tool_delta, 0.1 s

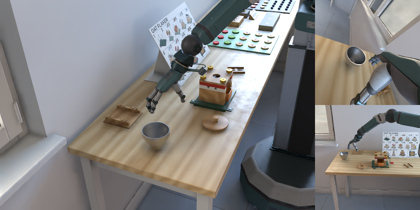R 3 727 1112, 0 100 0, -89 0 -45, 96, tips 15 -19 119, 21 113 120, 4 113 121. Base. Camera 849, -3 54 84, 100 5 0

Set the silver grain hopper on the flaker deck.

R500500500500500500500t500500500i500500501m500500500 B552500499
